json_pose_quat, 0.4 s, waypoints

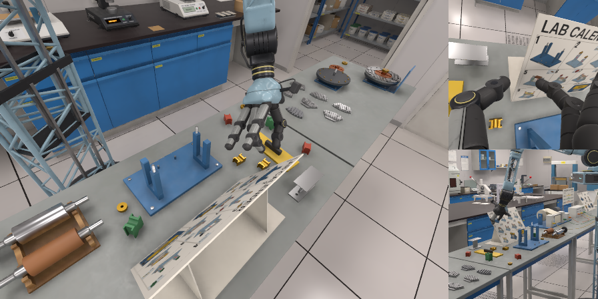R 770 -100 213, 30 -58 -76, -63 -72 30, 46, tips 0 -36 176, 30 123 158, 0 33 178, -30 123 158. Camera 700 -562 626, -8 70 -71, 97 20 9
{"arm": {"position": [0.770, -0.100, 0.213], "rotation": [0.247, 0.893, -0.285, 0.246], "gripper": 0.046, "thumb": [0.000, -0.036, 0.176], "index": [0.030, 0.123, 0.158], "middle": [0.000, 0.033, 0.178], "ring": [-0.030, 0.123, 0.158]}}

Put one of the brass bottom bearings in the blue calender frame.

{"arm": {"position": [0.797, -0.050, 0.174], "rotation": [0.223, 0.731, -0.614, 0.196], "index": [0.030, 0.125, 0.157], "ring": [-0.030, 0.125, 0.157]}}
